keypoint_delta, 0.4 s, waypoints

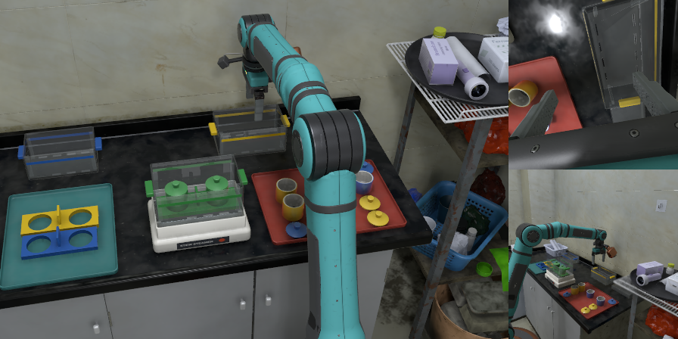R 24 981 1434, 0 100 0, -22 0 98, 100. Base. Camera 1893, 2 65 76, 100 -2 0

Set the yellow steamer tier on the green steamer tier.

R503572506484501564513500436 B500500500
